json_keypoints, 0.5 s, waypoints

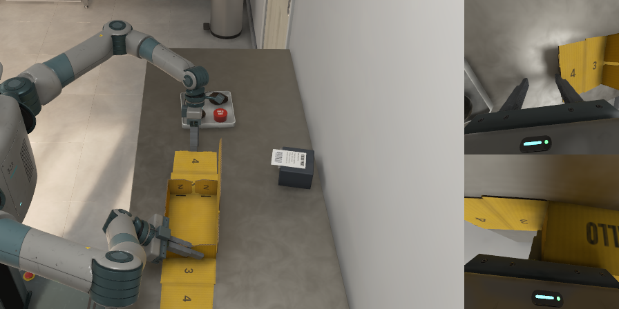R 624 -120 30, 83 5 -56, 1 99 11, 2. L 595 326 34, -1 -28 -96, -2 -96 28, 72. Base. Camera 657 -1040 1316, 4 72 -69, 100 -1 4
{"right": {"points": [524.6, -125.5, 97.2, 623.8, -130.7, 28.9, 624.1, -108.5, 31.3]}, "left": {"points": [596.2, 359.9, 149.5, 594.6, 282.0, 47.4, 596.2, 369.8, 21.5]}, "base": [0.0, 0.0, 0.000]}

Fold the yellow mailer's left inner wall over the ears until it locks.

{"right": {"points": [525.4, -113.2, 96.4, 624.6, -124.6, 29.3, 624.9, -104.5, 29.2]}, "left": {"points": [596.1, 328.3, 187.0, 594.5, 225.6, 109.7, 596.1, 303.7, 60.8]}, "base": [-0.1, -0.1, 0.000]}
